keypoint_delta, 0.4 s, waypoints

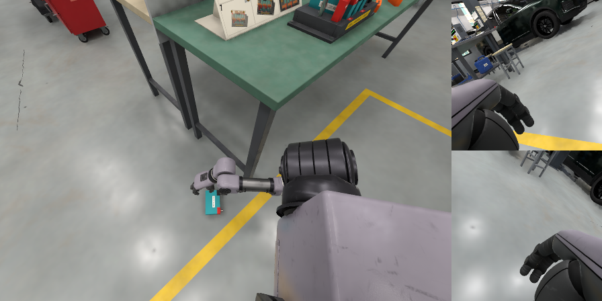R -103 799 252, 0 100 -5, -100 -1 -5, 46, tips 15 16 125, 23 78 126, 5 78 125, -11 40 66, -27 37 60. L -121 729 -325, -27 94 19, 95 29 -9, 42, tips 15 -18 124, 23 -75 125, 5 -75 125, -13 -76 122, -34 -76 109. Base. Camera 1107, 0 86 52, 100 0 0

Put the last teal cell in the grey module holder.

R505549505506499500492499500t500497500i500503500m500503500r500500500l500500500 L500501500504501500495499500t500500500i500500500m500501500r500500500l500500500 B500500500
